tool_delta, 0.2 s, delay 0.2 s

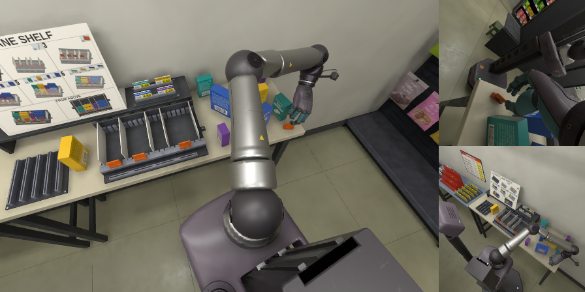R 301 657 524, -26 97 -1, 1 -1 -100, 17, tips 14 31 124, 23 63 125, 6 62 125, -10 41 66, -21 39 60. Base. Camera 693, 0 86 51, 100 0 0

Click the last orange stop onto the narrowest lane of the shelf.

R502499508501500500501t500500500i500500500m500501500r500500500l500500500 B500500500
